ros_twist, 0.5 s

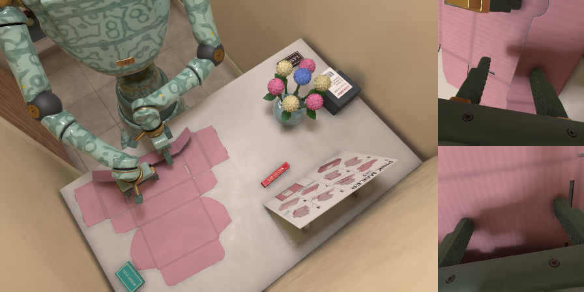R 504 -76 15, 2 0 -100, 25 -97 0, 100. L 441 36 53, 43 7 -90, -88 -18 -44, 50. Base. Camera 859 107 1148, -34 10 -94, 31 95 -1

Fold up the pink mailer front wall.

right_twist: {linear: {x: -0.001, y: 0.001, z: -0.016}, angular: {x: 0.00, y: 0.00, z: 0.00}}
right_gripper: {position: 0.100}
left_twist: {linear: {x: 0.019, y: 0.004, z: -0.036}, angular: {x: 0.00, y: 0.00, z: 0.00}}
left_gripper: {position: 0.050}
cmd_vel: {linear: {x: -0.001, y: 0.000}, angular: {z: 0.001}}
